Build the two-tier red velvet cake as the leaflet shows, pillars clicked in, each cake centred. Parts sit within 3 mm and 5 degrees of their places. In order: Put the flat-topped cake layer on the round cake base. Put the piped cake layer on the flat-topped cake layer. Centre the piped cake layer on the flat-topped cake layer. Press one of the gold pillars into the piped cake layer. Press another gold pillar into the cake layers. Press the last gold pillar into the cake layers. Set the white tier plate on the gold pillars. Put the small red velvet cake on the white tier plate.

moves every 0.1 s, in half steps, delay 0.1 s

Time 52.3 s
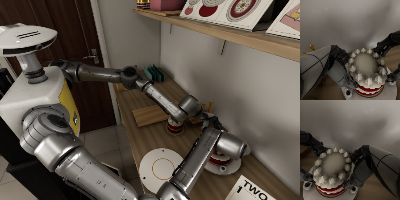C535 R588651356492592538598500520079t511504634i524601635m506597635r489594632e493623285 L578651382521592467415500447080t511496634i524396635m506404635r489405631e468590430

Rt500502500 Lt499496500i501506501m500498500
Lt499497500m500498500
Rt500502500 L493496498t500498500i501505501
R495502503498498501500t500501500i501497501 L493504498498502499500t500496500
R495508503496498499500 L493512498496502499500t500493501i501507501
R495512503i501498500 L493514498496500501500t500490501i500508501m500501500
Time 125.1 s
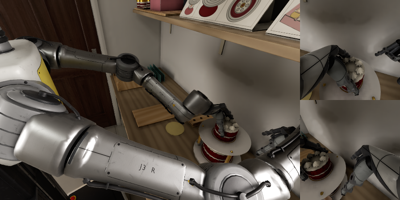C535 R610622344461584539569499572072t509490633i516608635m507547580r489544572e530576278 L585621370549582470443503418104t509510633i525388635m507387635r488387632e469563409

R477476447 L475430516e505442540
R476474439500500500500e489488445 L467418520e497438548
R476476441 L461410524e492436557
R479476447 L458406527e488438557
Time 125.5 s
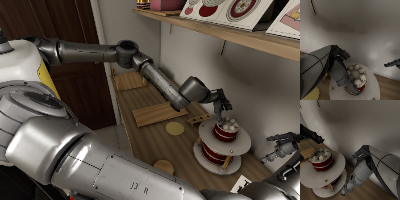C535 R606618332462584539569499572072t509490633i516608635m507547580r489544572e526575264 L579605374549582470444504418104t509510633i525388635m507387635r488387632e469550421

R484482463 L458410527e485440551
L460416527e483444545
L463422524
R494500502 L469436520
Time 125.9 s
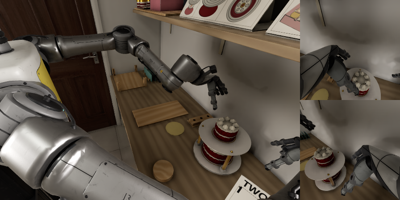C535 R604616327461584539569499572072t509490633i516608635m507547580r489544572e524575260 L571588379549582470443504418104t509510633i525388635m507387635r488387632e465538433

R496494500 L479452513
L488478505
hold
hold
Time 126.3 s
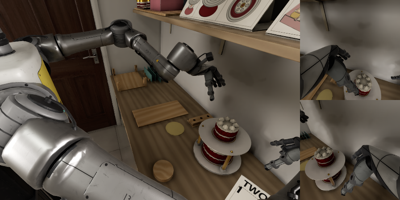C535 R604615327461584539569499572072t509490633i516608635m507547580r489544572e524575259 L569582381548582470443503418104t509510633i525388635m507387635r488387632e463534435

L496498502
hold
hold
hold
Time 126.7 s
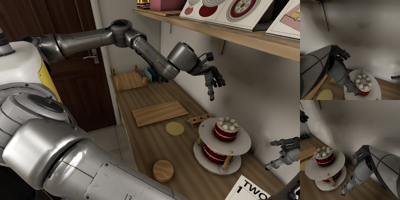C535 R604616327461584539569499572072t509490633i516608635m507547580r489544572e524575259 L569582381548582470443503418104t509510633i525388635m507387635r488387632e463534436

R496498500
hold
hold
hold
hold
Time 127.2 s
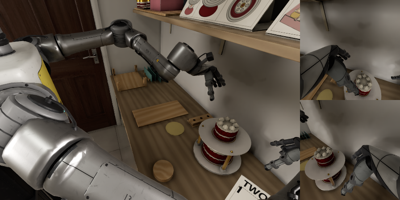C535 R604616327461584539569499572072t509490633i516608635m507547580r489544572e524575259 L569582381548582470443503418104t509510633i525388635m507387635r488387632e463534436

hold
hold
hold
hold
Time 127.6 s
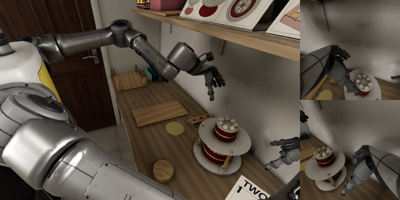C535 R604616327461584539569499572072t509490633i516608635m507547580r489544572e524575259 L569582381548582470443503418104t509510633i525388635m507387635r488387632e463534436

hold
hold
hold
hold
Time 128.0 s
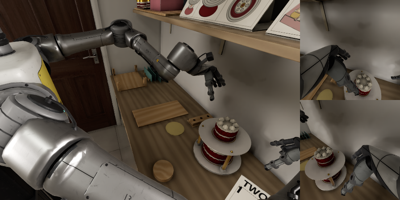C535 R604616327461584539569499572072t509490633i516608635m507547580r489544572e524575259 L569582381548582470443503418104t509510633i525388635m507387635r488387632e463534436

done
